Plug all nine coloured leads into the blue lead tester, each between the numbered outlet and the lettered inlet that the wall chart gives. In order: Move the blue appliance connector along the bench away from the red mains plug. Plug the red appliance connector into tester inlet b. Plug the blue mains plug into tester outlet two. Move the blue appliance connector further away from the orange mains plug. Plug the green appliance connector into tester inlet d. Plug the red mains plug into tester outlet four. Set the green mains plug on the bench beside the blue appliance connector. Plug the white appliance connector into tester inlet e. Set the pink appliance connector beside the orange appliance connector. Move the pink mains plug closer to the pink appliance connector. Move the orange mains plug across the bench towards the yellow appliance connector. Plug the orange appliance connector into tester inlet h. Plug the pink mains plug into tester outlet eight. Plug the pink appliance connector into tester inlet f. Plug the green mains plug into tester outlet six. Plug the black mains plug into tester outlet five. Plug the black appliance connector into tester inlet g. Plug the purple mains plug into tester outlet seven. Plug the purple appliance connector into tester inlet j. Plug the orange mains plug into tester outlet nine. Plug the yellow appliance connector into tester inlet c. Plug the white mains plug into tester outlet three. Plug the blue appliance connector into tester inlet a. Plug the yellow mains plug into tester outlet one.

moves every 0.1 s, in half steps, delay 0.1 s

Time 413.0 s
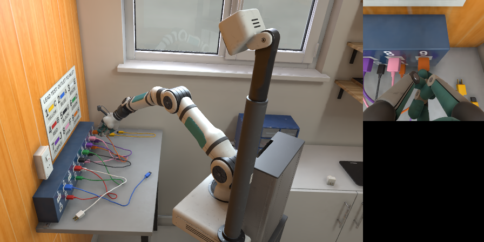C529 R397717595429571500557557559012t500524607i477509581m502509640r504492628l490501640e503630525

R506494496l513500493
Rm500500498l495498501
Rm505509500l490497500
Rm505510500l489498500
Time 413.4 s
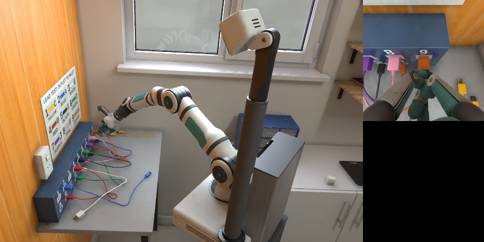C529 R398717595429571500557557559012t500524608i477509581m504509641r504492628l490499640e504630525

Rm506509499l490497499
Rm509510504l489495504
Rm507505506l494496506
Rm503501505l499498505
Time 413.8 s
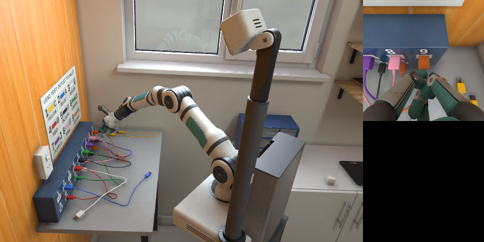C529 R398717595429571500557557559022t500524607i477509581m512521642r504492629l477494642e504629525

Rm501499503l501499503
hold
Rm500499501
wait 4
R500500500
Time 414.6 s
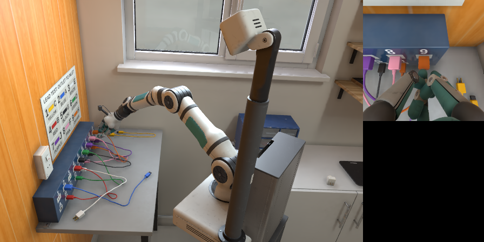C529 R398717594429571500557557559022t500524608i477509581m514520647r504492628l476493646e504629525

hold
hold
hold
R513482501
R524464505
